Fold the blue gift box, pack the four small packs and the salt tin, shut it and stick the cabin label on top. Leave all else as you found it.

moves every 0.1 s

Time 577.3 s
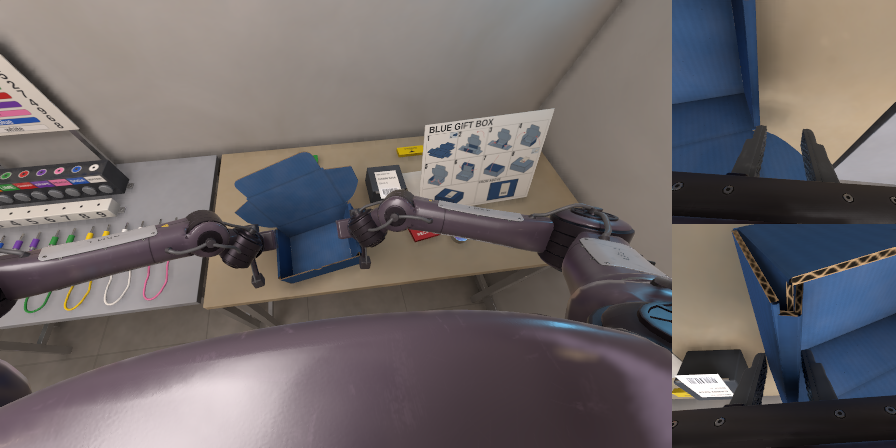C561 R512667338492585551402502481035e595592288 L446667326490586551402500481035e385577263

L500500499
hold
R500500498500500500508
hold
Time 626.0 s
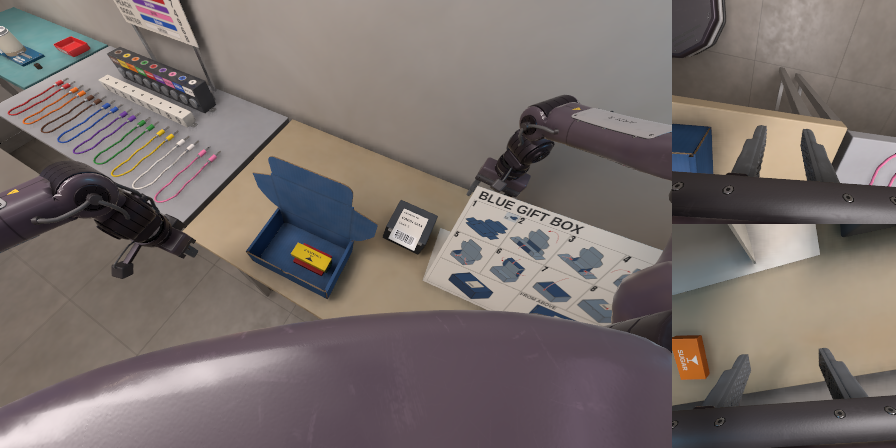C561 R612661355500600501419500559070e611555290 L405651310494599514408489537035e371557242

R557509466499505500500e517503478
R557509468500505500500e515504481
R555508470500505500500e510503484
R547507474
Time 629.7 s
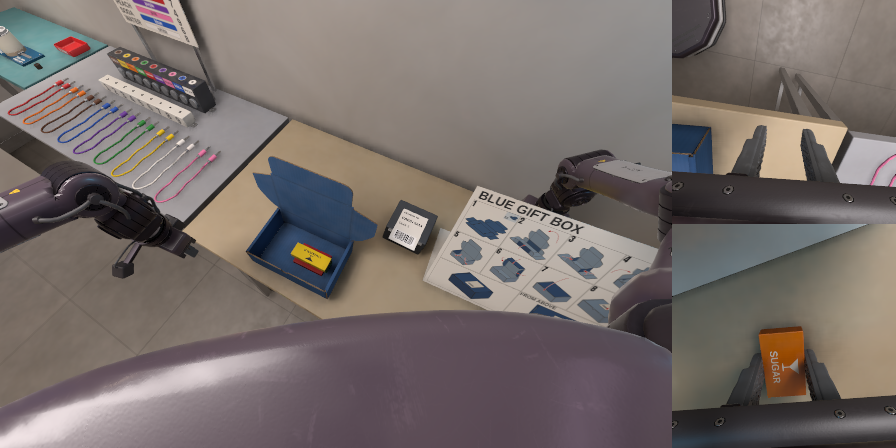C561 R642680340500600500423501564039e613565284 L405651310494599514408489537035e371557243

hold
R496480498
R490463499
R475461508501498500500e509476493
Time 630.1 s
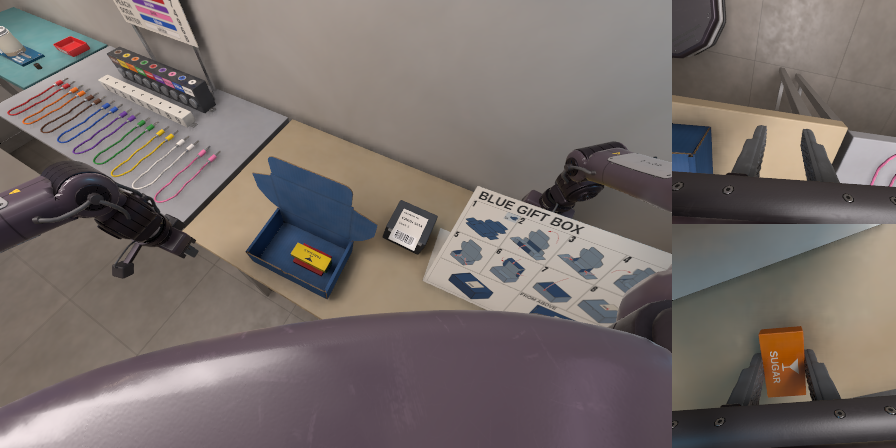C561 R640672340501600500423501564039e617560280 L405651310494599514408489537035e371557242

R458469518500496500500
R447478526500496500500
R443486530500496500500
R442489531500496500500
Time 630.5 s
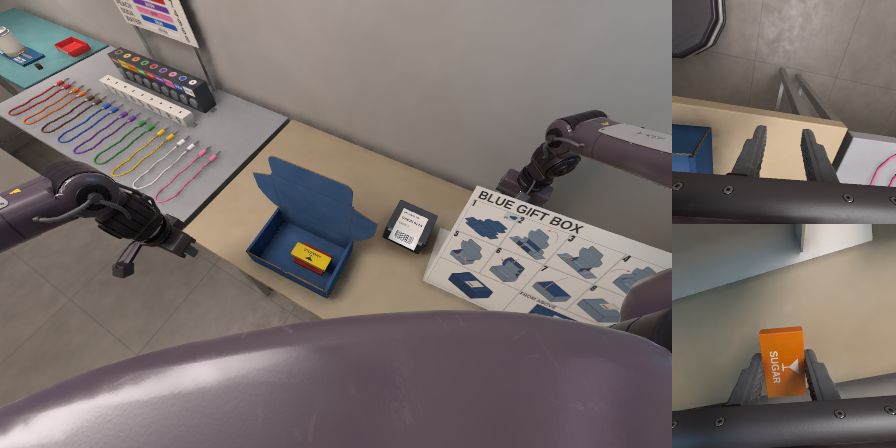C561 R619662351501600501419500559039e615556285 L405651311494599514408489537035e371557243

R443489530500496500500e475499528
R444488529501495500500e472496530
R444486528501495500500
R443483523501492500500
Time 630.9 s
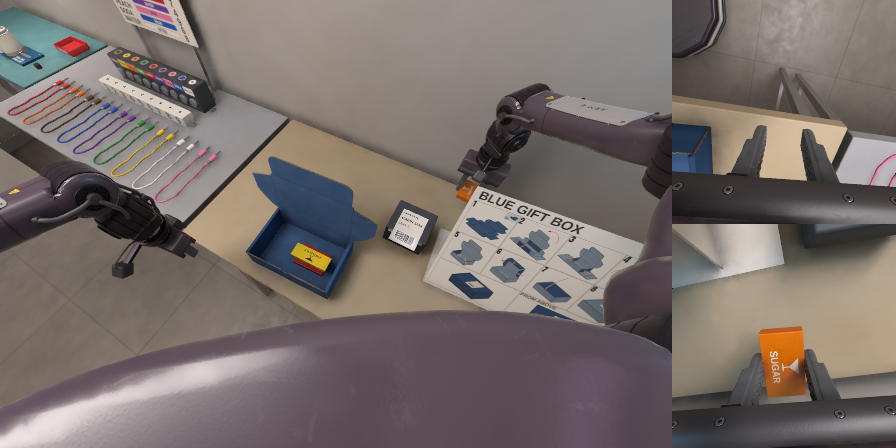C561 R597658362501600501416500554039e604554296 L405650310494599514408489537035e371557242

R443479516502488500500
R445470504504482499500
R449464490505477498500e500480500 Le501502503
R455461477505474499500e507479494
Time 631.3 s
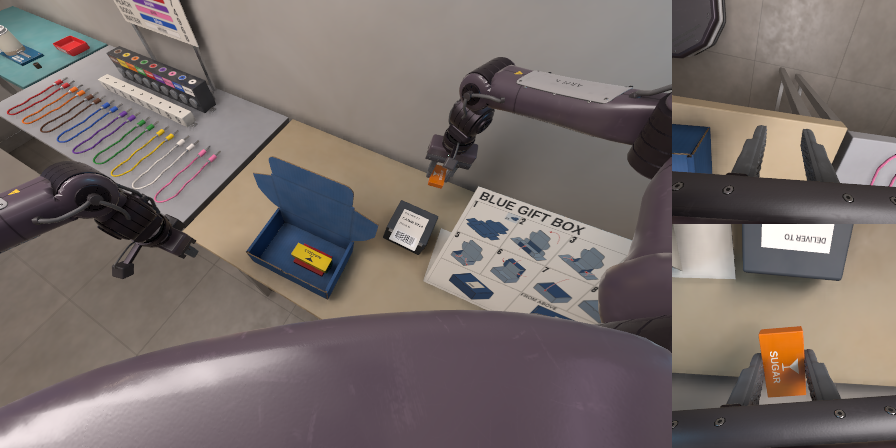C561 R573648367502600506406500534039e601548299 L406651310494599514408489537035e371557242

R461463467505474499500e512482489
R469470457505476498500e518486483
R477476447505478497500e521491479
R481478443505479497500e519494479
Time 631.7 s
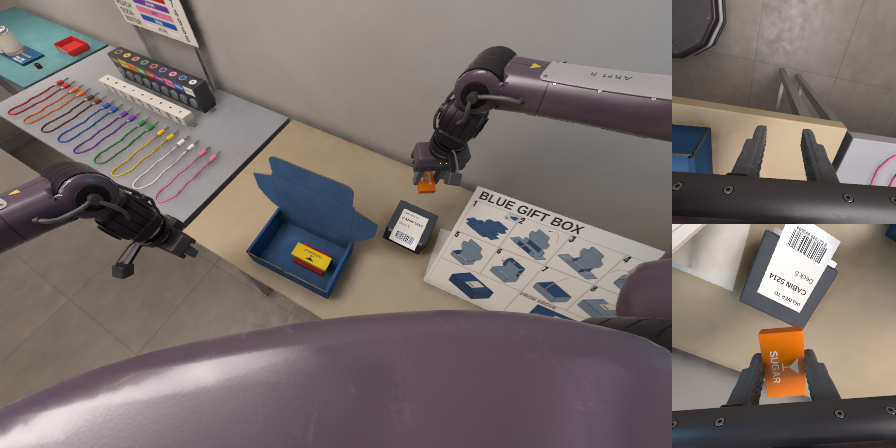C561 R556632349501599516400502492039e609542292 L406651310494599514408489537035e371557242

R482480441505479498500e517497479
R481481441505479498500e512498483
R478483442504480498500e508496489
R469491446503480499500e495494504
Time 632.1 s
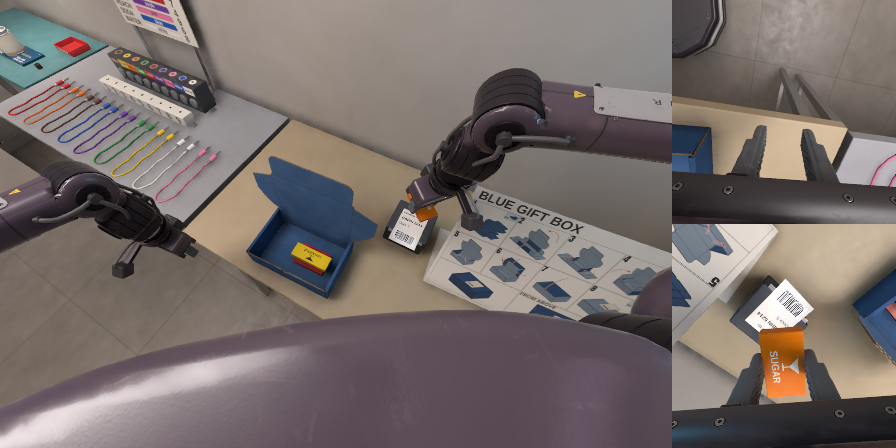C561 R547623324498597524408508462039e616540284 L405651310494599514408489537035e371557243

R459499452501481500500
R451506458500482501500
R445511464499482502500
R442514468498482502500e447500544
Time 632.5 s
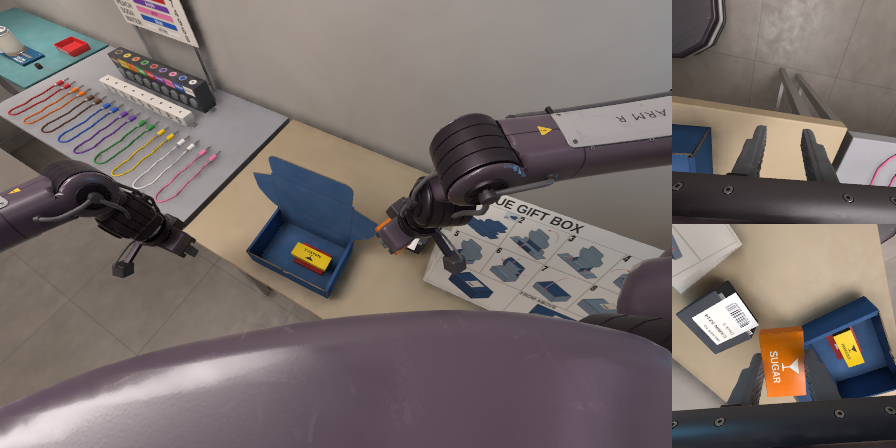C561 R530624307492597525420508440039e603538297 L405650311494599514408489537035e371557243

R442516474498482502500e442503539
R443520487498485501500e441509532
R444525501498488500500e441517525
R446527514499490499500e446520518
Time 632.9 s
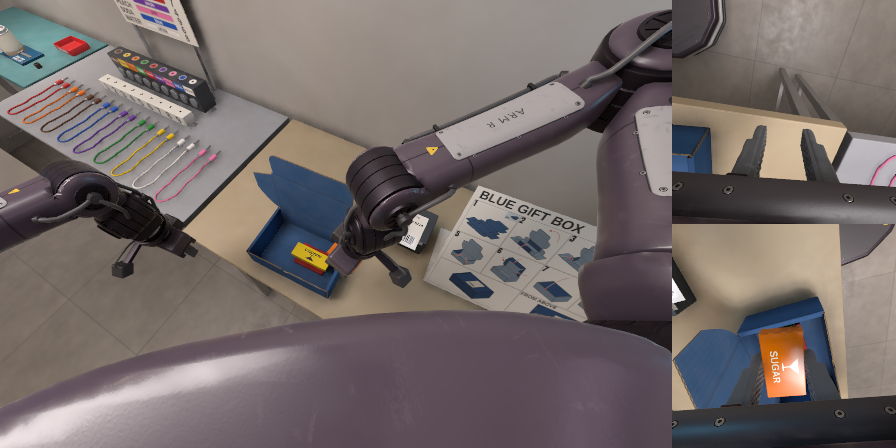C561 R501634299485597518439505421039e576541312 L406650310494599514408489537035e372557243

R448528522499491499500e453517511
R449526527498492499500
R450524529498493498500
R449520530498494498500
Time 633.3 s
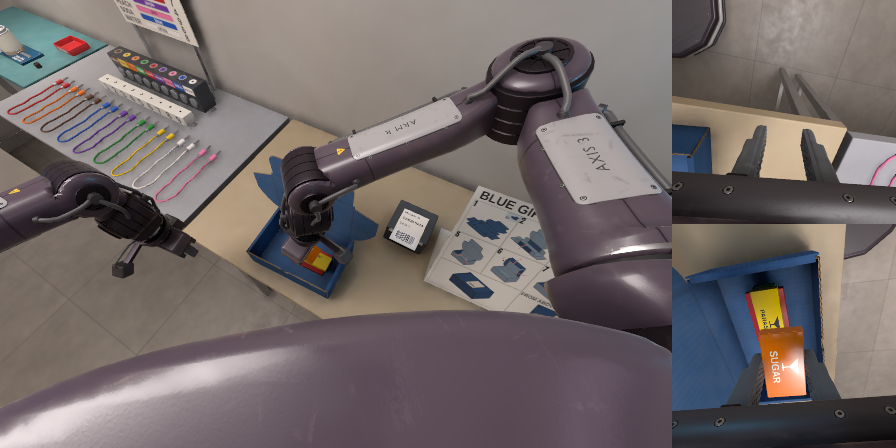C561 R478646309486598513450505414039e554549315 L406651310494599514408489537035e372557242

R450517530498496498500e447512494
R458513527498497498500e450508492
R468510522499497498500
R483504513
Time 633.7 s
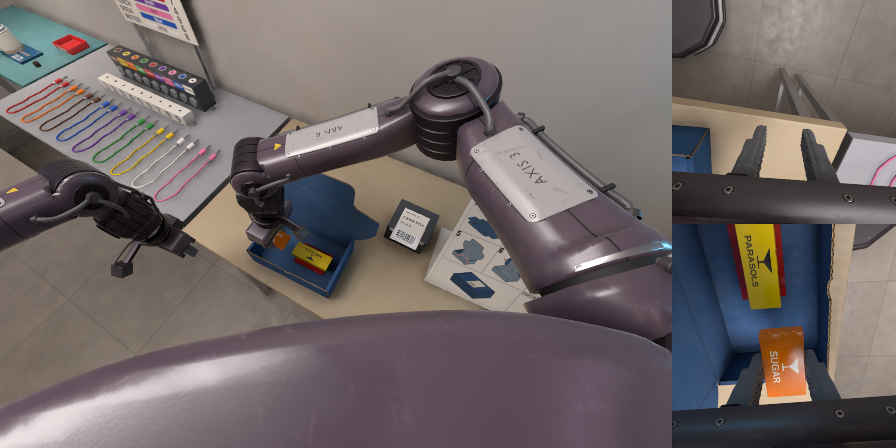C561 R459652320490599509455503411039e534552311 L406650310494599514408489537035e372557242

R497500505
hold
hold
hold
